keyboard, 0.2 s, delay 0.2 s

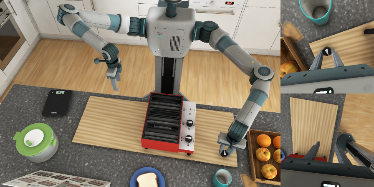R -195 1031 872, 0 100 0, 18 -1 98, 65. L 409 1222 506, 0 100 0, -93 0 36, 36. Base. Camera 2193, -4 79 61, 100 5 0

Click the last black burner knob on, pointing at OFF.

L> a22 r22 w34 q13 x14
